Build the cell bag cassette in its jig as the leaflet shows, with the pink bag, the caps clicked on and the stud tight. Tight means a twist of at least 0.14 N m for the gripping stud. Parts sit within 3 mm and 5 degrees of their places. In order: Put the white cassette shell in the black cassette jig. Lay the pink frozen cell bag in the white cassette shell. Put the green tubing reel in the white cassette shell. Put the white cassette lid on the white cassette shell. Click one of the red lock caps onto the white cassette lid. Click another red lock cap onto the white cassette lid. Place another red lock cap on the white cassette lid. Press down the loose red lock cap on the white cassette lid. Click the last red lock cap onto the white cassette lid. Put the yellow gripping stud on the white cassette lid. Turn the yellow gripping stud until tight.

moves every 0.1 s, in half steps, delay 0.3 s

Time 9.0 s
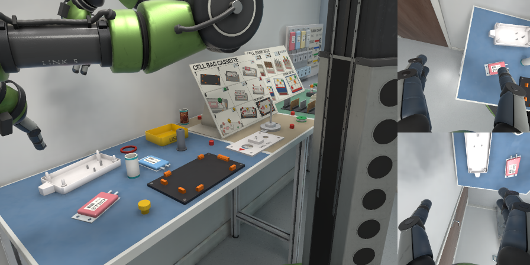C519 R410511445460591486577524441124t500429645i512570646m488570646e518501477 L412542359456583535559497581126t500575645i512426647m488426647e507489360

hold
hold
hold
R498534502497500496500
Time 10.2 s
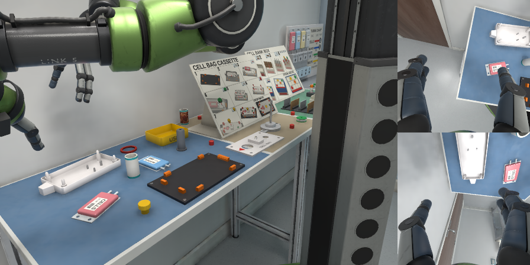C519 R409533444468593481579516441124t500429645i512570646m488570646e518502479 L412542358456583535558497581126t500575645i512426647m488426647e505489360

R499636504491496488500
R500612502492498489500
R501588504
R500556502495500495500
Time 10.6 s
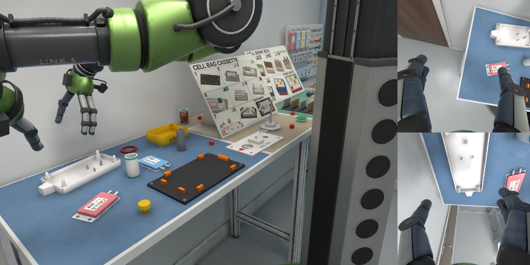C519 R408557444476594476581506442124t500429645i512570646m488570646e517502480 L412542358456583535558497581126t500575645i512426647m488426647e505489360

R502534502
R502518502
R502508502
hold
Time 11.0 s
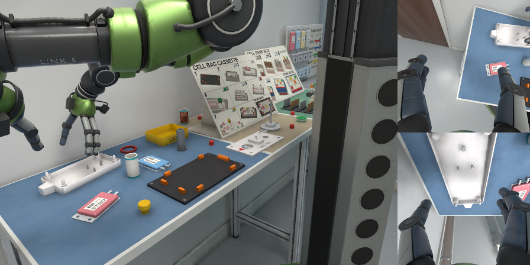C519 R408571444480594472582501443124t500429645i512570646m488570646e513500480 L412542358456583535558497581126t500575645i512426647m488426647e505489360

hold
hold
R504522497500498500500
R505544493
R504562491
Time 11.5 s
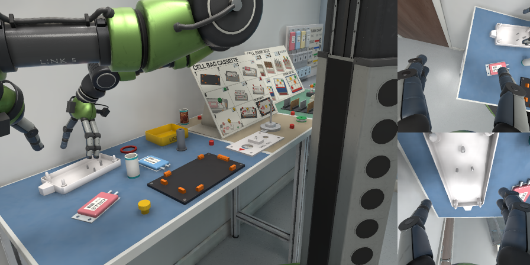C519 R408573444481594472582500443124t500429645i512570646m488570646e512500480 L412542358456583535558497581126t500575645i512426647m488426647e505489360

R504566491
R505562495
R505552497
R504534501
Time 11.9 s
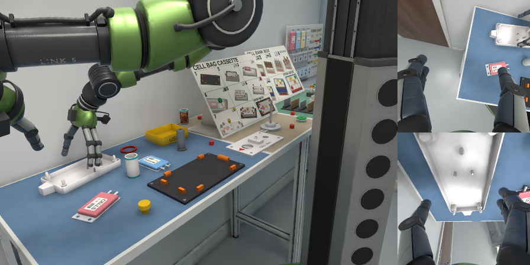C519 R408580443481594472582500443124t500429645i512570646m488570646e510499479 L412542358456583535558497581126t500575645i512426647m488426647e505489360

hold
hold
R503500504
hold
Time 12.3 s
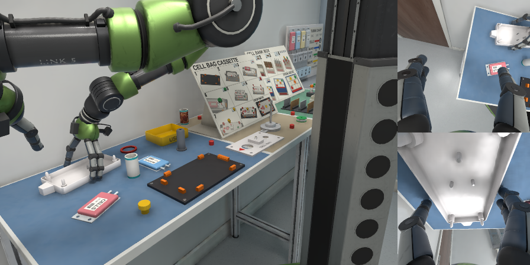C519 R408588442481594472582500443124t500429645i512570646m488570646e506496476 L412542358456583535558497581126t500575645i512426647m488426647e505489360

R502498502
Rt500509500i500491500m500491500 L508504509502492498500t500491500i500509500m500509500
Rt500512500i500487500m500487500 L517514523506478491500t500488500i500512500m500512500
Rt500512500i500488500m500488500 L529528541513460483500t500489500i500511500m500511500
Rt500501500i500499500m500499500 L538538555515444476500t500489499i500511499m500511499
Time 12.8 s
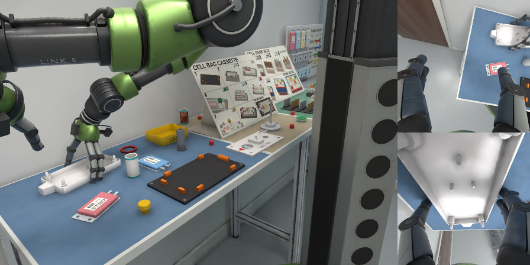C519 R408589442481594472582500443124t500429645i512570646m488570646e505496476 L412542358456583535558497581126t500575645i512426647m488426647e505489360

Rt500510502i500493502m500493502 L544546562519434474500t500489500i500511500m500511500
Rt500520503i500485503m500485503 L547550568519428474500t500489500i500511500m500511500
Rt500526503i500480503m500480503 L549550567521426475500t500488500i500512500m500512500
L549550569522424477500t500488500i500511500m500511500
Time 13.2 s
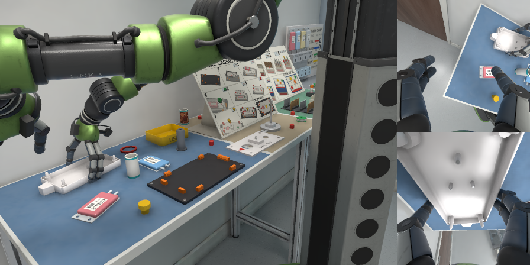C519 R408589442481594472582500443108t500437645i512562646m488562646e505496476 L416547364457585530538487592102t500560646i512442647m488442647e512494364

Rt500526500i500477501m500477501 L547550568520424479500t500497500i500503500m500503500
Rt500526500 L547552568520424479500t500489499i500509500m500509500
R507484503 L547552568521424481500t500497500i500502500m500502500
R513454505 L549552567521424483500t500488499i500509500m500509500
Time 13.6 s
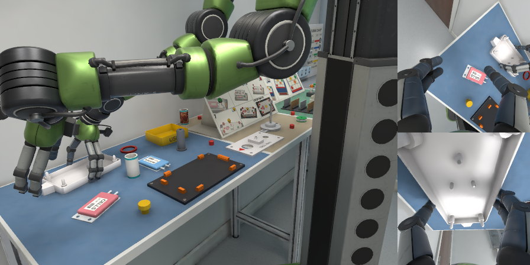C519 R408589442481594472582500443104t500440646i512561647m488561647e505496476 L423555375459588522495473596075t500546646i512455647m488455647e527502372

R528424508500502500500 L549552567519422486500t500502500i500499500m500499500
R552400512500502498500 L549550565518422486500i500499500m500499500
R578396512500504498500 L546550564518424488500
R602404511 L543546560516430490500
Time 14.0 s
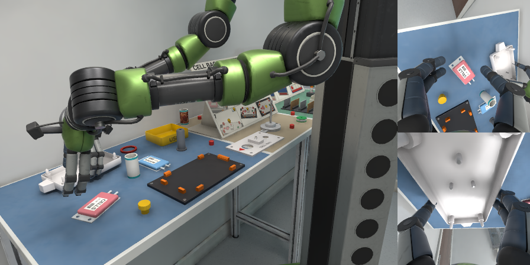C519 R409586443481594472582500443104t500439646i512561647m488560647e507497477 L430564385461591515453466582062t500538645i512460647m488460647e542507380

R620424505500504498500 L535540552513442493500
R631446499500504500500 L525528540508458498500
R638466493498506500500 L514516528506474501500
R641482491498506502500 L508508517
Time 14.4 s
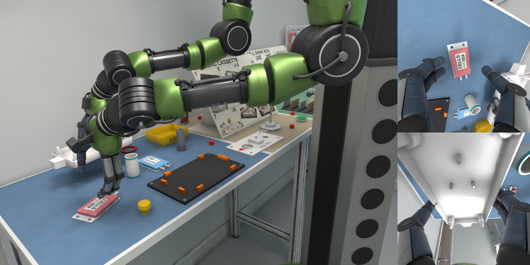C519 R421570445481594472581500442104t500439646i512560647m488560647e523504483 L437573395464593508422465552068t500543645i512458647m488458647e555508383

R643492490 L506504509502494500500
R645496490500504502500
R645500490500506502500 L505502503500498500500
R645504492 L502500502500498500500
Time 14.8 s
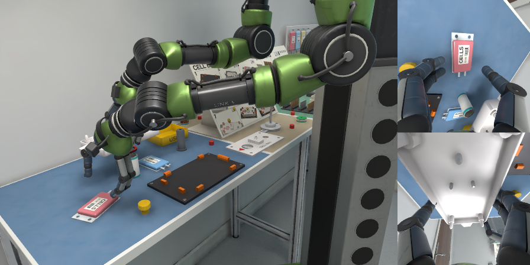C519 R443564444479594473579500439104t500439646i512560647m488560647e542508490 L440576399463593506415464538068t500543645i512458647m488458647e559509383

R644512494498506500500
R641522501498506500500
R636534506500506498500
R627546512500508498500
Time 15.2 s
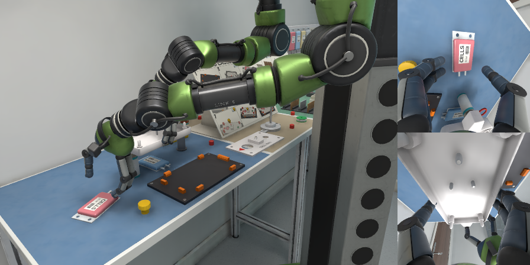C519 R466564442477594474577501437104t500439646i512560647m488560647e557508500 L440576400463593505415464537068t500543645i512458647m488458647e559508383

R605550513
R574550511500504498500
R542544507500502498500
R521534504
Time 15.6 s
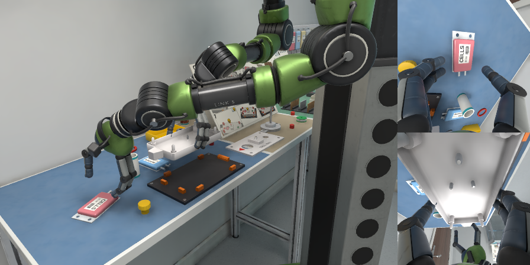C519 R487570444476594474575501433104t500439646i512560647m488560647e564505513 L440576400463593505414464537068t500543645i512458647m488458647e559508383

R510520500
R504512499500500498500
hold
hold
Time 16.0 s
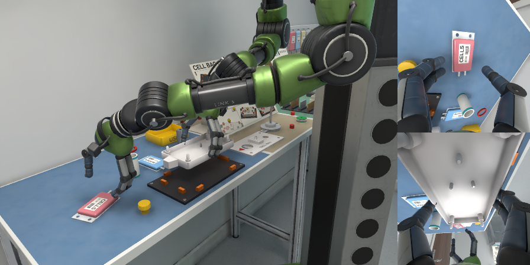C519 R494577445476594475574500432104t500439646i512560647m488560647e564504519 L440576400463593505414464537068t500543645i512458647m488458647e559509383

R502500502
hold
hold
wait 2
R502498498 L504498501
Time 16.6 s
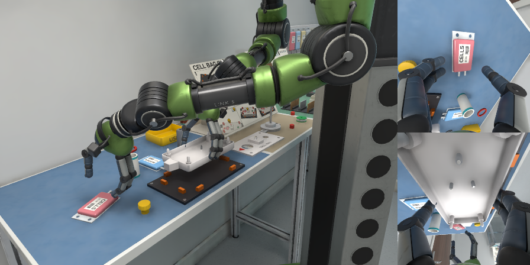C519 R495578445477594474574500432104t500439646i512560647m488560647e564504519 L440576400463593505414464537068t500543645i512458647m488458647e559508383

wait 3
R503506475 L498504500498500492500
R504514450 L492510500496500482500
R503524438498498500500 L484518501496500472500
R502528440 L478522503495500466500
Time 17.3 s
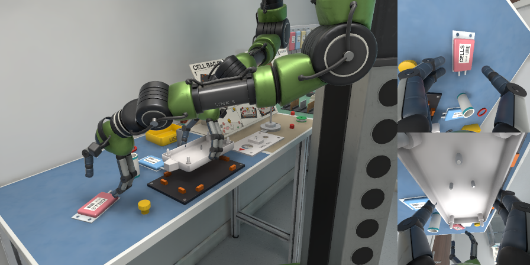C519 R495578445477594475574500432104t500439646i512560647m488560647e564504518 L440576400463593505414464537068t500543645i512458647m488458647e559508383

R500530461 L476524503495498464500
R502528479 L476526503494498462500
R503528493 L480530504495498464500
R504526499 L484534503495500468500
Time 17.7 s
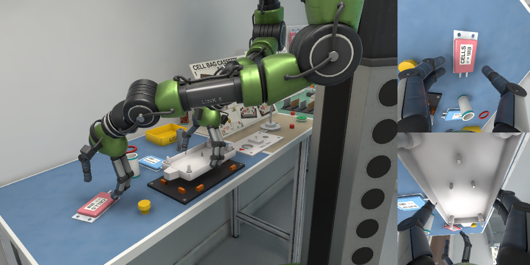C519 R495581437477594474574500433104t500439646i512560647m488560647e559506513 L438579400475597504411475538068t500543645i512458647m488458647e552508384

R502518502 L490540502497500478500
Rt500528501i500480501m500480501 L494542501
L500532500499500494500
hold
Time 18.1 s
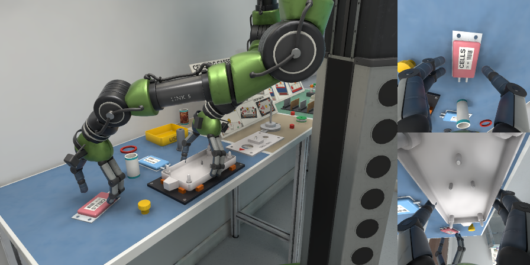C519 R495586434477594474574499433104t500439645i512560647m488560647e557507510 L435584401494600501407495537068t500543645i512458647m488458647e537506386

R504502499
hold
hold
Rt500521502i500484502m500484502 Lt500496500i500504500m500504500
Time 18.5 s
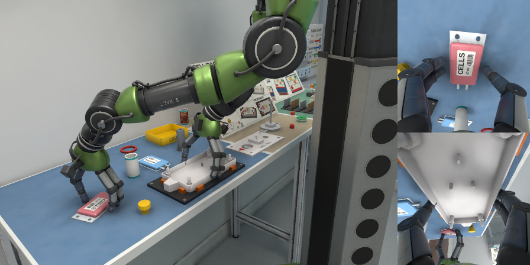C519 R495587434477594473574499433104t500439645i512560647m488560647e557507510 L434590401500600500407500537068t500543645i512458647m488458647e531505386

R502500500t500507501i500495501m500495501 Lt500488500i500512500m500512500
R502498500t500499500i500501500m500501500 Lt500494500i500505500m500505500
Rt500498500i500502500m500502500 Lt500486498i500511499m500511499
Rt500497500i500503500m500503500 Lt500480495i500515497m500515497
R502494500t500497500i500504500m500504500 Lt500478494i500517496m500517496
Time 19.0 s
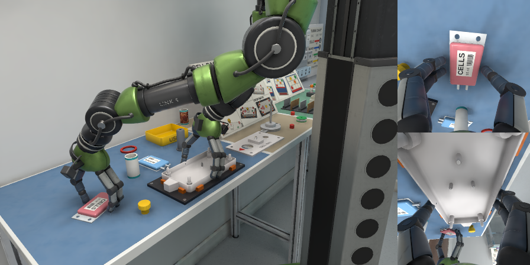C519 R495587434477594473574499433105t500439645i512561647m488561647e557507510 L434590401500600500407500538062t500539645i512461647m488461647e531505386

R502478500t500493500i500506500m500506500 Lt500477493i500521495m500521495
R503458504
R505442513500504500500t500496500
R506434529500510500500 L502496500500502502500
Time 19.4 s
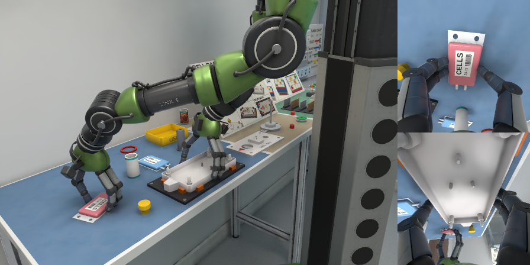C519 R495587434477594473574499433112t500435645i512564646m488564647e557507510 L434590401500600500407500537051t500533645i512465647m488465647e531505386

R510430555502518500500 L504480497501512504500
R510426578502524502500 L509462494499526506500
R514424595502528502500 L516456486498548509500
R515424599502528502500 L521458481498566511500
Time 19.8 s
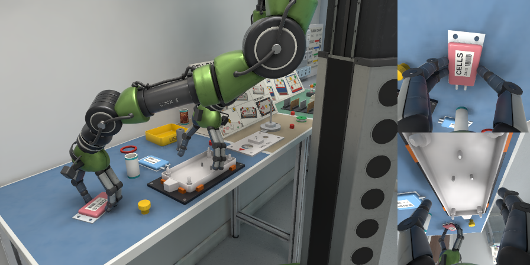C519 R495579436477594474573499432123t500429645i512569646m488569647e558506513 L434590401500600500407500538050t500533644i512466646m488466646e531505386

R514428595500528502500 L526468478497578513500
R512434585500526500500 L524470477495584513500
R510448565502520500500 L526474476493586514500
R508462545502514500500 L524474477491586514500
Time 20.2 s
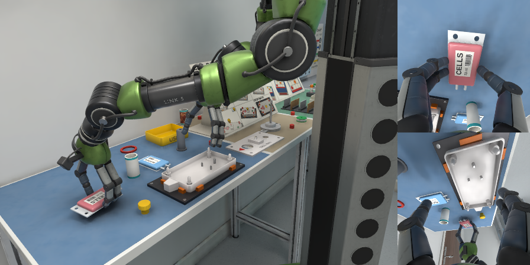C519 R496567449473594478563500422123t500429645i512569646m488569647e565503522 L436584399496600499417497556050t500533644i512466646m488466646e536506385

R506478529502508502500 L524474477491584514500
R504486518500506502500 L526474476489584515500
R502492512 L528476476486584513500
L528476478484584514500
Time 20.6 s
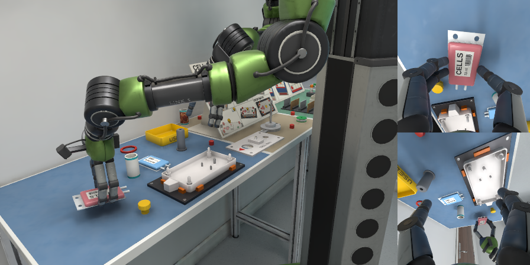C519 R498558461471594482553500415123t500429645i512569646m488569647e572499528 L440580395488599499452495588050t500533644i512466646m488466646e539507383

L528478476480582512500
L528478476478582513500
R502498500 L528482476478582513500
L528482478476582513500
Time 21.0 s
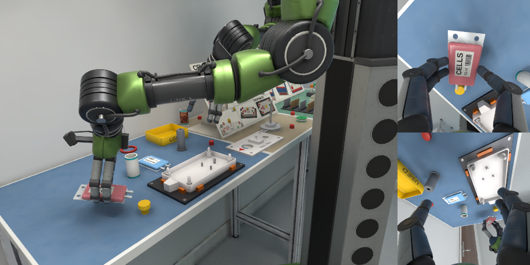C519 R498556464470594482551500414123t500429645i512569646m488569647e573498529 L444576392480598499498500600050t500533644i512466646m488466646e540507382

L530486477474580512500
L530486477472580512500
L532488477470580512500
L532488477470578512500
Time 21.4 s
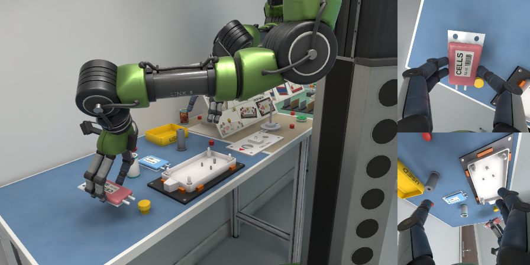C519 R498556464470594483551500414123t500429645i512569646m488569647e573498529 L448573388472596498542514590050t500533644i512466646m488466646e542507382

L530486477468578511500
L530486477465578509500
L530486477465578507500
L530484477464578505500
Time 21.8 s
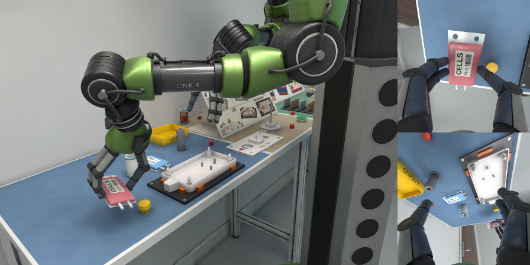C519 R498556464470594483551500414123t500429645i512569646m488569647e573498529 L452571384464593498574531560050t500533644i512466646m488466646e545508382

L530482479464576502500
L526478480465572499500
L523482485471560498500
L518484488477546497500
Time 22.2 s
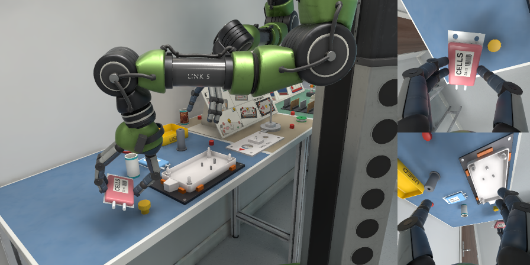C519 R498556464470594483551500414123t500429645i512569646m488569647e573498529 L457569380458591497589542516050t500533644i512466646m488466646e551508383

L512490491485528497500
L507492496491516498500
L504496497496508499500
L504496499496506501500
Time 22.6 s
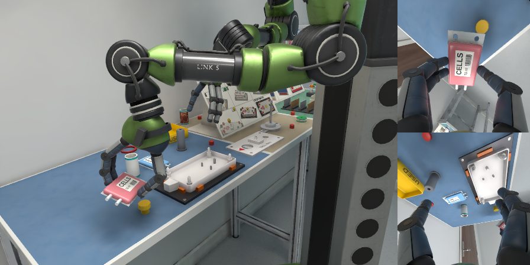C519 R498556464470594483551500414123t500429645i512569646m488569647e573498529 L460566378458591497588541476050t500533644i512466646m488466646e555508383

hold
hold
hold
L502498500500500500500 B499500499
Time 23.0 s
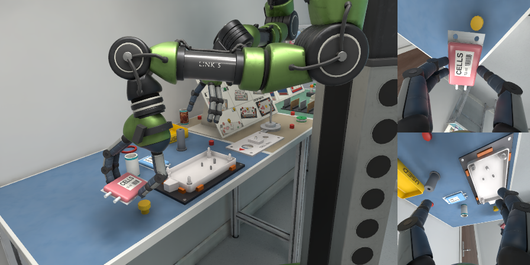C519 R498556464470594483551500414123t500429645i512569646m488569647e573498529 L461565377458591497587538468050t500533644i512466646m488466646e555508384

B493500494
B481501483
B467502470
B455503458
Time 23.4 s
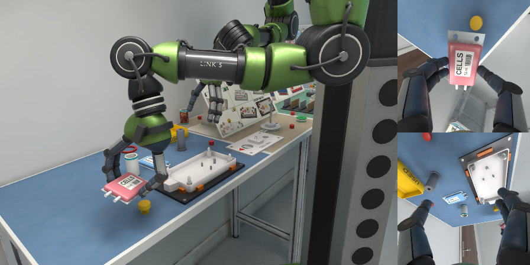C519 R498556464470594483551500414123t500429645i512569646m488569647e574498529 L461565377458591497586539467050t500533644i512466646m488466646e556508384

B446503449
B439504442
B436505439
B436505439
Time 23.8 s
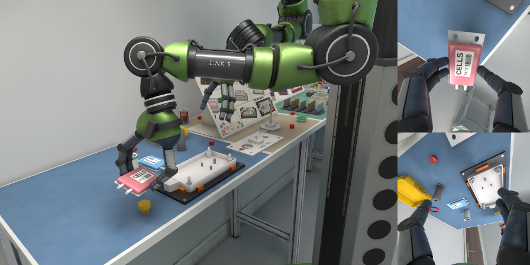C519 R511556470469594485544500410123t500429645i512569646m488569647e592498529 L468565386458591500583538460050t500533644i512466646m488466646e564508385

B439505442
B444504447
B453503456
B465502467
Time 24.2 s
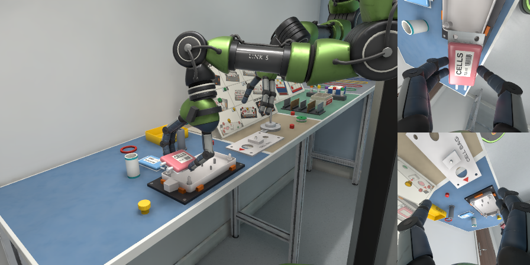C519 R545556480466594490528500404123t500429645i512569646m488569647e634498524 L488565405458591507575538446050t500533644i512466646m488466646e581508387

B478501479
hold
hold
hold
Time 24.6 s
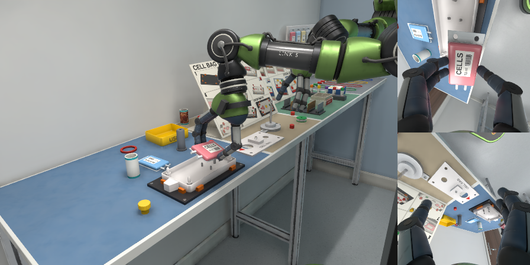C519 R571556483465593495515501401123t500429645i512569646m488569647e664498515 L505564416459591512567539437050t500533644i512466646m488466646e594508387

hold
hold
hold
hold
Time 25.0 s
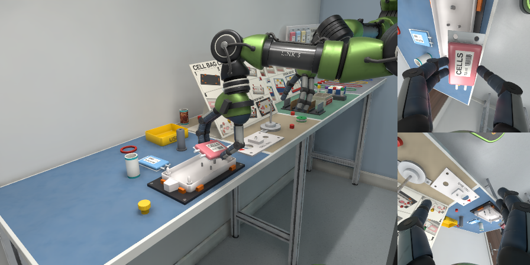C519 R572556483465594496513500401123t500429645i512569646m488569647e667498513 L505565417460591513567538436050t500533644i512466646m488466646e595508387

hold
hold
R499502504500502498500t500502500i500499500m500499500 L495502503
R508506521496516493500t500511500i500490500m500491500 L479514519501502496500
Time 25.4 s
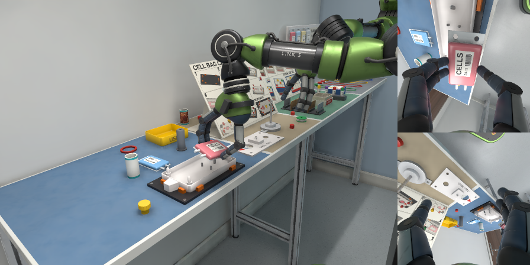C519 R573556483465594496513500401123t500429645i512569646m488569647e668498514 L506565417460591513566539436050t500533644i512466646m488466646e595508387

R519512543491532488500t500513500i500488500m500488500 L459530537500504492500
R531520569488550480500t500513500i500488500m500489500 L439546560499508484500
R537526586485562477500t500513500i500488500m500489500 L429556570495508477500
R541528598486570474500t500513500i500488500m500488500 L439560560491508467500
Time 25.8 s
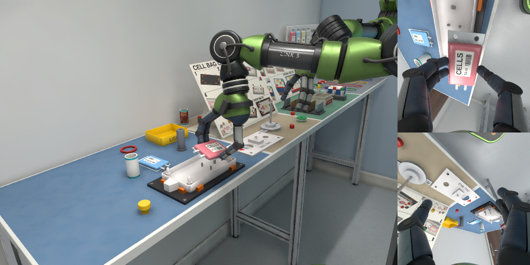C519 R573556484466594496511500401117t500432645i512567647m488567647e668498513 L505566418461591513567538436050t500533644i512466646m488466646e594508387

R542530602488574472500t500513500i500488500m500488500 L455560538485504460500
R542530603492574473500t500513500i500488500m500489500 L471544518483500457500
R544530603494576473500t500511500i500488500m500488500 L483524506481496457500
R549532606497576474500t500505500i500495500m500490500 L492508500485494466500
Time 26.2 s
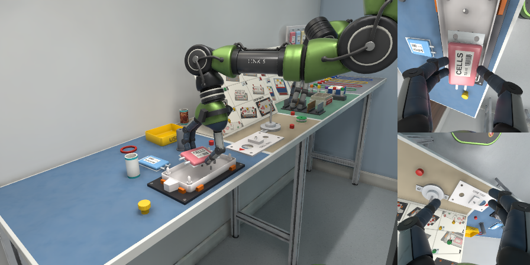C519 R578560497477597497480493402085t500449645i512551647m488552647e672499500 L494574428472595513568529432050t500533644i512466646m488466646e576505396

R552534610497576476500t500504500i500495500m500495500 L500502498487494476500
R557534615498576482500t500501500i500499500m500499500 L504506497t500478495i500521495m500521495
R561532614499574486500t500506499i500495499m500497499 L504508499
R566528609500572492500t500501500i500498500m500498500 L504510499
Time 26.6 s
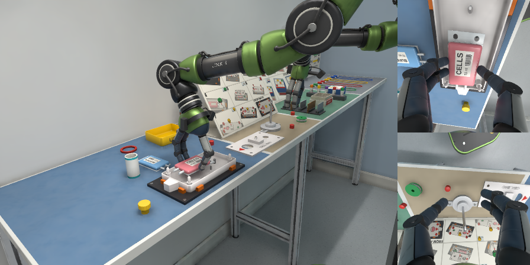C519 R585565514491600499441494419059t500462645i512538647m488539647e665502485 L491581430495600503573506432050t500533644i512466646m488466646e555496405

R566524599501566496500t500505500i500496500m500496500
R557520576502554498500t500498500i500500501m500499500 L502504500
R544516554502540498500t500498500
R529510533502526498500i500501500m500501500
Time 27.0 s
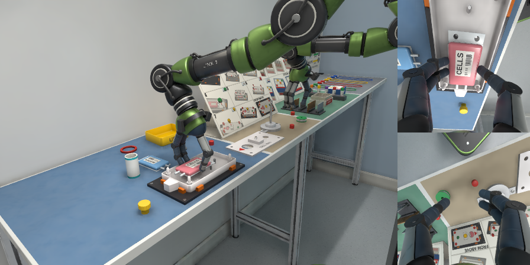C519 R594571532499600499413499450052t500466645i512535646m488535646e652505478 L491582430500600500574500433050t500533645i512466646m488466646e550493408

R518506519502516498500
R510504510502510500500
hold
R505502503
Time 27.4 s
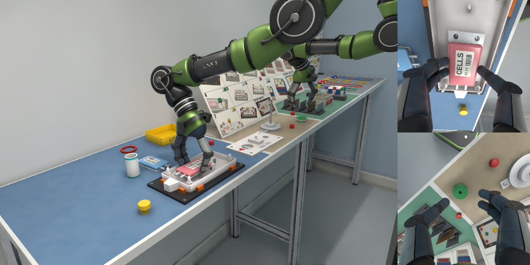C519 R602574543500600499403499474053t500464645i512535647m488534646e644507477 L491583430500600500574500433050t500533645i512466646m488466646e550493408

hold
hold
hold
hold
